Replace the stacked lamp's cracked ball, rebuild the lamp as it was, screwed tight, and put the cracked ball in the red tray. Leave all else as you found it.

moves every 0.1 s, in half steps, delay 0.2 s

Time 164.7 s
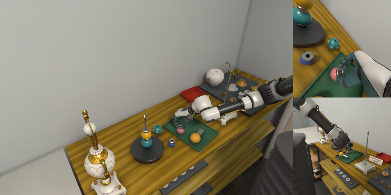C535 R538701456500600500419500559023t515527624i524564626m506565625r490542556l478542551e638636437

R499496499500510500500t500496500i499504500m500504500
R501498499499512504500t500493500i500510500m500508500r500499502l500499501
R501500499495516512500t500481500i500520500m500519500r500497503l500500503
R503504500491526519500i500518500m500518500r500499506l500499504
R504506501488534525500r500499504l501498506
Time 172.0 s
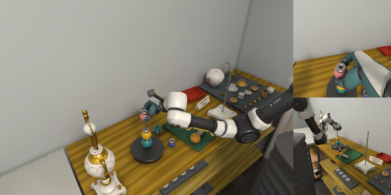C535 R490654426442581496493500600037t514520624i523573625m506572625r490543556l478541551e593648394

R501532499
R501540499t502521495i499489498m500489496
R503544497
R504544498
R503534497
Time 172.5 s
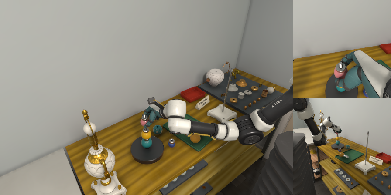C535 R490663426442581496493500600037t514520624i523573625m506572625r490543556l478541551e595649393

R503518497t502523494i499488497m500488496
Rt502524494
Ri498487497
R501498499
hold
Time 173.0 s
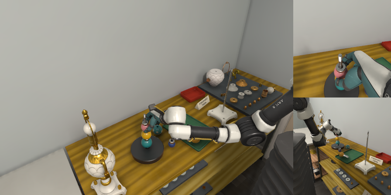C535 R490670426441581496493500600037t514521624i524573625m507572625r490543556l478541551e598651392

Rt502519496i499491498m500491497
R501498499500496500500t500506499i500497499m500497499
R501498499500492500500t500499500i500501500m500501500
R503496500500490500500t500497500i500503500m500503500
R503494500500492500500t500495500i500505500m500505500
R510484498t500488500i500513500m500513500r500498504l500500503
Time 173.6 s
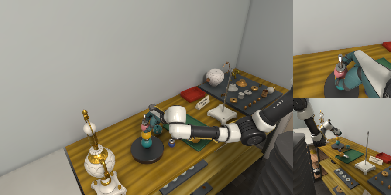C535 R490670426442581494490500600039t514520624i524574625m507573625r490543556l478541551e598651393

R520472499500502500500t500490500i500510500m500510500r500499503l500499503
R535456500500504500500t501494500i500506500r500498507l501498506
R548448501500506500500r500500504
R555464505i500499500r500500504l500500503
R558494508r500500502l500500502
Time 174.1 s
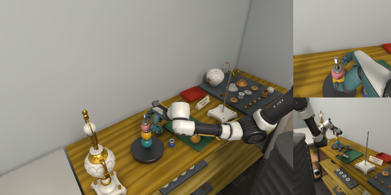C535 R494665426442581493488500599062t515508624i524586625m507585625r490541560l478540555e601651396

R560530512500496500500r500500502l500500502
R563556515500492500500
R564570516500490500500r500499501
R564572516500490500500r500499501
R563574515500490500500
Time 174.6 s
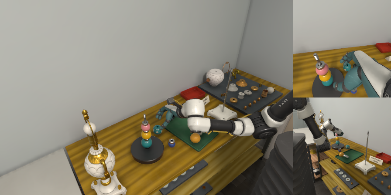C535 R509668429442581493487500599062t515508624i524585625m507585625r490541565l478539559e618654404

R560572515500490500500r500500501
R551574512500490500500
R536568509500492500500
R517554502500496500500
R501536499
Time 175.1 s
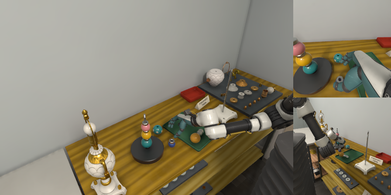C535 R526688434443581487478500597062t515508624i524585625m507585625r490540566l478539559e640651414

R497518497
R497504497500500500500
R499498499
hold
hold
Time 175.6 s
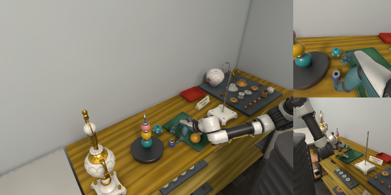C535 R528698434443581486476500597062t515508624i524585625m507585625r490540566l478539559e641652412

hold
hold
R496498499
hold
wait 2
R496508496
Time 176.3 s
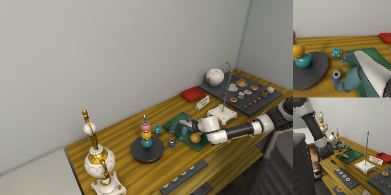C535 R527698434443581486476500597062t515508624i524585625m507585625r490540566l478539559e641652412

R491524495
R486538495
R483548495
R486542495
R491530495
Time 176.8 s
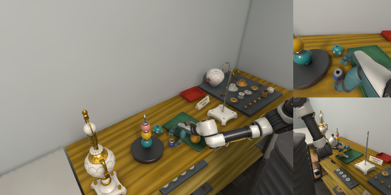C535 R525704434443581486476500597062t515508624i524585625m507585625r490540566l478539559e638653409

R497514497
R499502499
hold
hold
Rt500506500i500493500m499494500
Rt500512500i500487500m499488500
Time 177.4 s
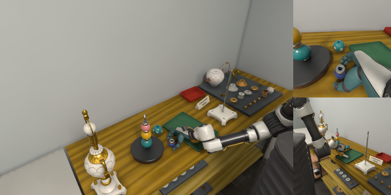C535 R523710433443581486476500597062t515508624i524585625m507585625r490540566l478540559e635655405

Rt500512500i500487500m500488500
Rt500511500i500488500m500488500
Rt500510500i500495500m500489500
Rt500509500i500495500m500496500
Rt500503499i499498499m500499499
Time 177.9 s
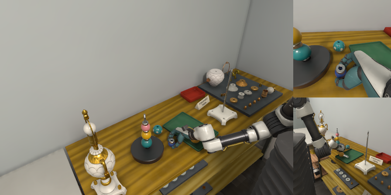C535 R523710433443581486476500597035t515521625i524570625m506571625r490540566l478540559e635655405

Rt501513496i499493498m500495497r500500497l501500498
Rt501521494i498489497m499490496
Rt501516496i499492498m499492498r500500497l501500497
R500494497t501517496i499490498m500491498r500500497
R500484497r500500497l500500498
R499470499r500500497l500500498
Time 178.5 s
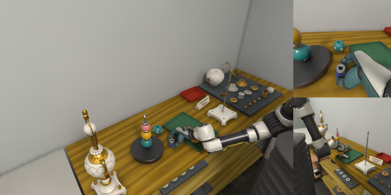C535 R523710433443581486476500597032t515523624i524569625m506570625r490540563l479540557e635655405

R496448499
R494430497t502518496i498490498m499491497r500500497l500501498
R483414495t502521494i498489497m499489496l500501498
R471408493t502523494i498488497m499488496r500501497l500501498
R464400491t503525493i498487497l500501498
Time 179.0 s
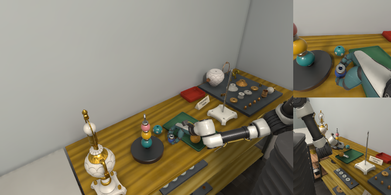C535 R523700433443581486476500597032t515522624i524569625m506570625r490540560l479540554e636653408

R461398489
R460398490i498487496r499501499
R460400490
R456402489
R451404488t502525493r500502499
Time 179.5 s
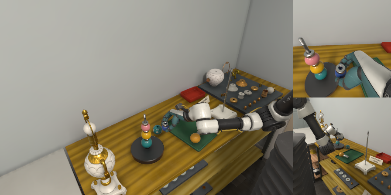C535 R513671431443581486476500597031t515522624i524568625m505569625r490541556l478541551e623651412

R446404485
R444410487
R444418487
R449432488
R461456489
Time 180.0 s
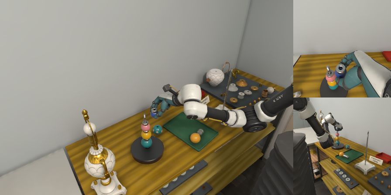C535 R498646428443581486476500597031t515522624i524568625m505569625r490543556l478541551e600648407

R474482493
R486504495
R494512497
R501510499
hold
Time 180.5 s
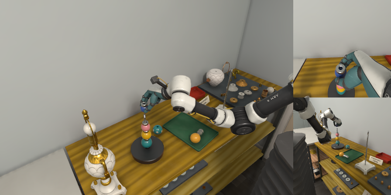C535 R490641426443581486476500597031t515522624i524568625m505569625r490543556l478541551e592645402

hold
R503496497t501518496i499491498m501492498
Rt501517496
hold
R503496497m500492497
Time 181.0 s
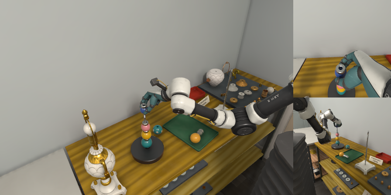C535 R490642426443581486476500597032t515522624i524568625m506569625r490543556l478541551e592645402

R506496497
hold
hold
hold
R500504497
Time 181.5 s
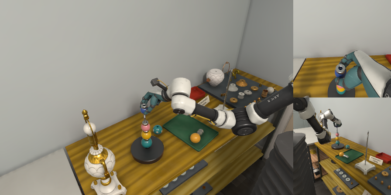C535 R490642426443581486476500597032t515522624i524568625m507570625r490543556l478541551e592646402

R498512496
R500516497
R501516499
R503518497
R503520497
R503518497
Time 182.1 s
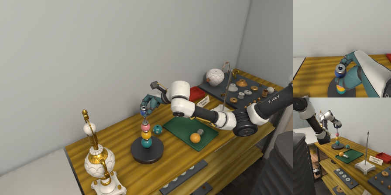C535 R490646426443581486476500597032t515522624i524568625m507570625r490543556l478541551e594646401

R503518497
R501518499
R501518499
R503518497
R503516497
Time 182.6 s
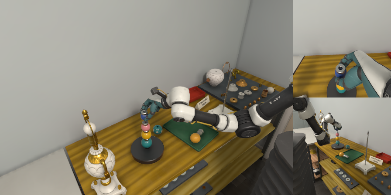C535 R490652426443581486476500597032t515522624i524568625m507570625r490543556l478541551e596648401

R501514499
R501510499
R503504497
Rt503517496
hold
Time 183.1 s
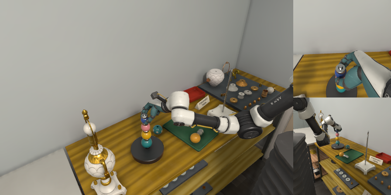C535 R490657426443581486476500597032t515522624i524568625m507570625r490543556l478541551e598649400

hold
R501496499500496500500t501509499i499495499m500496499
R501496499500492500500t499500500i500499500m500500501
R501496499500490500500t499498500i500502500m500502500
R503494500500492500500t500496500i500504500m500504500
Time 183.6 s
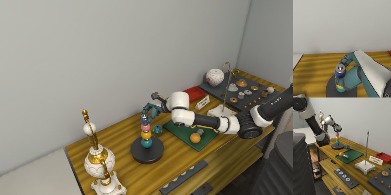C535 R490658426443581485475500597032t516522624i524569625m507570625r490543556l478541551e598649400

R510486501t500491499i500512499m500510499r500499502l500499502
R520472502t500489500i499513500m500511500r500496503l500499504
R536456506501504499500t500493500i499509500r500499505l500499503
R550446508503506497500t500498500m500503500r500499503l501499505
R557458512505502494500r500501505l501499504
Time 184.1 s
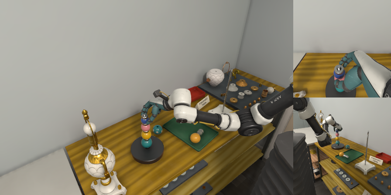C535 R492655426444581482470500595051t515513624i524579625m507579625r490542558l478541553e600649404

R561482513508496488500r500499505l501499504
R567512516512488481500r500499505l500500502
R573536518516480477500r500500502l500500501
R576548521516478474500r500500501
R577550520517478472500
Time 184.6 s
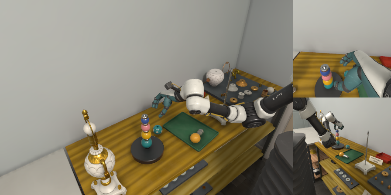C535 R509650431454588487466496594056t515511624i524583625m507582625r490540565l479539559e614647419

R576550518517476472500
R576552518517476472500
R573550518517478472500
R576552518517478472500
R574554517517476472500
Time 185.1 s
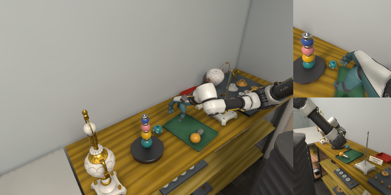C535 R529664437477597495447492584056t515511624i524583625m507582625r490540566l478539559e631638434

R574554517519476471500
R573552518517478472500
R571554517517478472500
R563556515516482477500
R549554512511486483500
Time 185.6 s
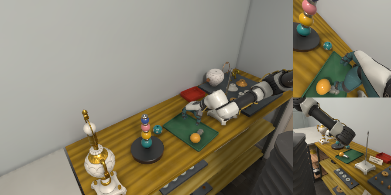C535 R551679444502600509428495570056t515511624i524583625m507582625r490540566l478539559e645625445

R529544507507492490500
R511534502
R501518499501500499500
R499504499
hold
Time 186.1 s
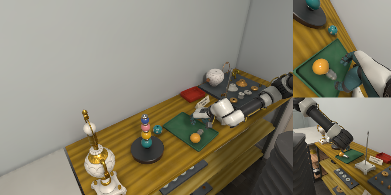C535 R563692447514597519421500561056t515511624i524583625m507582625r490540566l478539559e654630439

hold
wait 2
R496498499
R494498497
hold
hold
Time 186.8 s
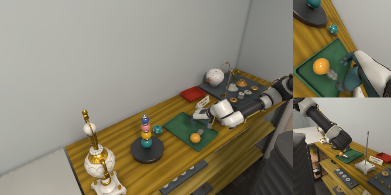C535 R563693448515597520421500561056t515511624i524583625m507582625r490540566l478539559e654631438

hold
R499512499t500504500i500499500m500498500
R500530500500498500500t501512499i500495499m500494499r500500498l501500499
R501546501t500505500i500498500m500498500r499500500l501500500
R503552503t501513499i500492500m500493499r500500498l500500498
R504544501t500495501i500500501m500501501r500500501l500500501
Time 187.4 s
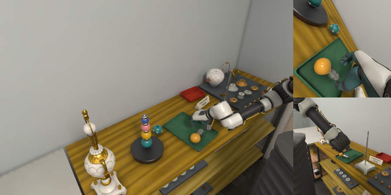C535 R563698448515597520420500560046t515518624i524580625m507579625r490540565l479539559e654636432

R503534500
R500518500i500503500
Rm500501500
hold
hold
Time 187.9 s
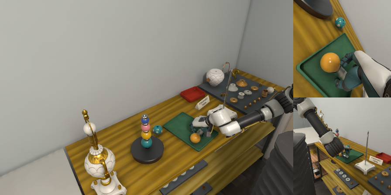C535 R564708449515597519420500560049t515515625i524579626m507579626r490540566l479539560e654640427

Rt500513500i500488500m500487500
hold
Rt500512500i500487500m500487500
Rt500504499i500497499m500498499
Rt501516495i499494498m499493496r500500498l500500498
Rt503529489i498488496m499487494r500500497
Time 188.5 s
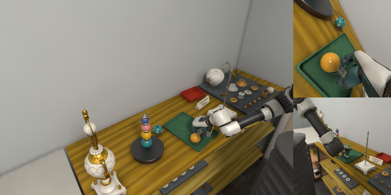C535 R564708449514597520420500560029t515524625i524568626m507568626r490540566l479539560e654640427

Rt503534487i498485495m499484493l501500497
Rt503532488i498484495r500500497
R497488497t503532488i498483495m499482493r500500497l501501498
R497474497t503532487l501500498
R496454499r500500497l500500498
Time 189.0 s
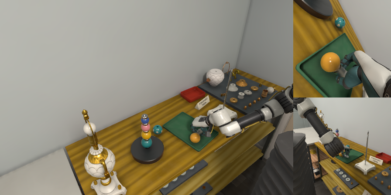C535 R564708449514597520420500560026t516527624i523567625m506568625r490540563l479539557e654640427

R493434496497500500500
R480422492r500501497l500500498
R461420486497500503500
R443424482496502504500l500501498
R430428479494502503500
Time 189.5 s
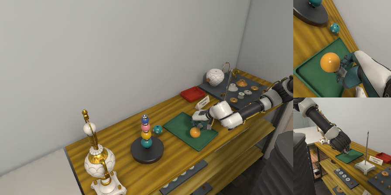C535 R562694448514597519420500560025t516527624i523567625m506568625r490540559l479540554e653631438

R423430478495500506500t502532487r499501499
R423432475495500506500
R424432476493502507500t502531488r500501499l500501499
R423430478490502510500
R424432479485502513500
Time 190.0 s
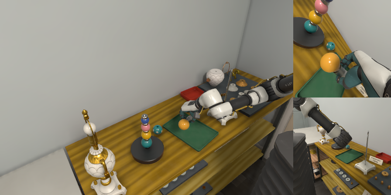C535 R543675443510599514421499561025t515527624i523567625m506568625r490541557l478541552e638634438

R424430479478504521500i499484495m500484493r499501499
R431436483473504529500
R439440484467506535500
R447446487463506537500
R450450486459506538500t503530489i497486495m499484494r500501500
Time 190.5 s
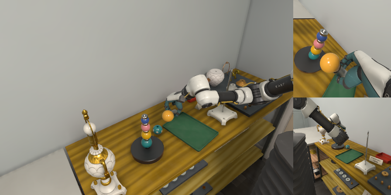C535 R522658437493600496423497564025t515527624i524567625m507568625r490542556l478542551e621634438

R453454486459506538500t503529489
R454456485460506537500
R451456485461506540500m498484494
R450458486462506538500t504531488i498485495m498483493
R451460485460506537500
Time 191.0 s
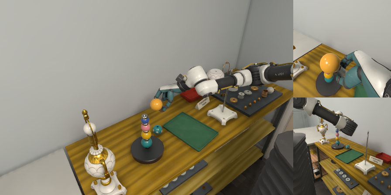C535 R507644432460584463428496569026t514527624i523566625m507568625r490543556l478542551e623617451

R451458485460506537500
R456468486466506534500
R466484487476506526500
R478504491484504518500
R488518495490502510500
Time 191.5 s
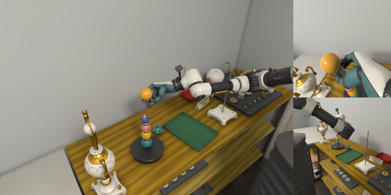C535 R493633428435548442433499574025t515527624i523567625m506568625r490543556l478542551e621626445

R497518497
R500508497
hold
hold
hold
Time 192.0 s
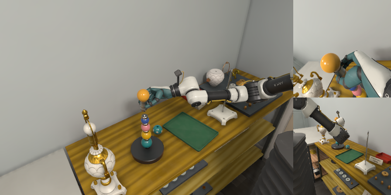C535 R490636427430537439434499575025t515527624i523567625m506568625r490543556l478542551e619634437

hold
hold
R504496498
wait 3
R501504496499500499500
R500512494496500496500
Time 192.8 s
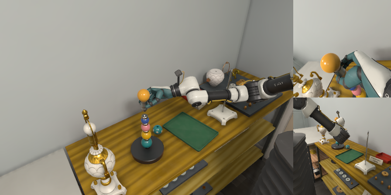C535 R490636427430537439434499575025t515527624i523567625m506568625r490543556l478542551e620634438

R501514496
R500512497500500497500
R500512497
R500508497
R503506497
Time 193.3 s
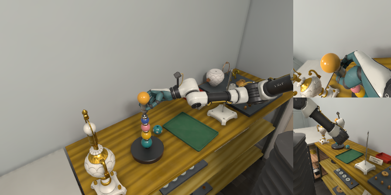C535 R490639427431538439434502575025t515527624i523567625m506568625r490543556l478542551e620635437

R503504497
R503502497500506500500
R506500497499512499500
R506500497499520499500t503532487i499484495
R505500494500528500500m499482493
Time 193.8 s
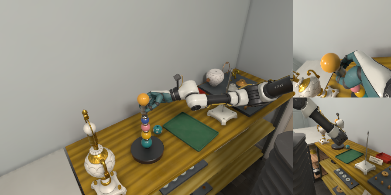C535 R490641426429538441437502577026t515527624i523567625m506568625r490543556l478542551e620637435

R507500493500540500500
R507500490500552500500
R507500490500562500500t502531488
R505500488499568499500
R504500487499572499500
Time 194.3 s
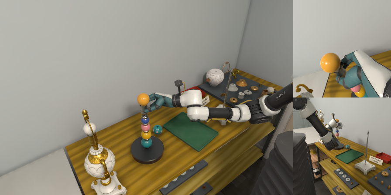C535 R490641426413538469468502595025t515527624i524567625m506568625r490543556l478542551e617648419

R504500487500572500500t502530488i498485495m500484493
R501500487500572500500
R501500487499572499500t502529490i498486496
R499500486499566499500t502530489m499485494
R498500487501556499500
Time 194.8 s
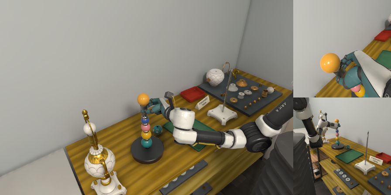C535 R490641425414538535539503592026t515526624i524566625m507567625r490543556l478542551e595651382

R498500490501546499500
R500498492500536500500
R501498493500524500500
R503498494500514500500
R504494496499508499500
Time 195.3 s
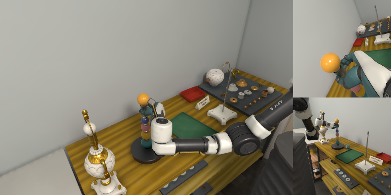C535 R490641425434538565571502571026t515526624i524567625m506568625r490543556l478542551e580641375

R503492497
R503488497
R504486496
hold
hold
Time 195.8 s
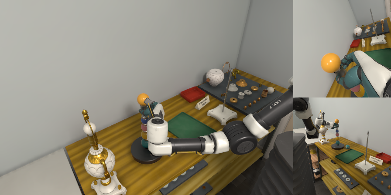C535 R490641425437539567573502568026t514527624i524567625m506568625r490543556l478542551e578639374

R503492497503496500500t501515496i499493498m500492497
R501496499503488497500t501500500i500499500m500499500
R504492501498470493500t500498500i500502500m500502500
R506488505491452489500t500496500i500504500m500504500
R506486511489436485500t500489500i500510500m500510500r500499502l500499501
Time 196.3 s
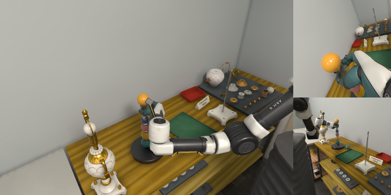C535 R490641425433540563569501573028t514525624i524568626m506569626r490543556l478542551e579640375

R506486514489426482500t501478500i500522500m500522499r500500504l500499504
R505484513492422479500t501478500i500521500m500520499r500499505l500499503
R502482510495426479500t501486500r501497505l501499505
R499482507496428480500m500504500r500497504l501500503
R499484504498430479500t500499500i500501500r500498503l500500503
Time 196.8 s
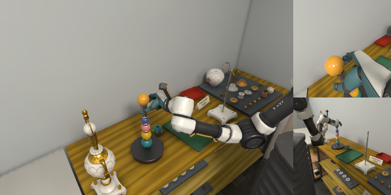C535 R490638426418556508511502599072t515503624i524591626m506591625r490542560l478540554e595650389

R497484503502432477500r500500502l500500502
R494486503506430479500r500500502
R493484505506428479500
R493484505509426478500r500501502l501500501
R492484503512422478500
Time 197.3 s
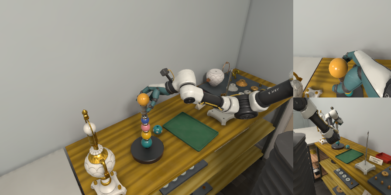C535 R489635426441571461448504585077t515501624i524593626m506593625r490540565l478540558e602642421

R490484502515420481500l501499501
R490484502518422484500
R490482499521420486500
R491482492522418491500
R493482490527414495500
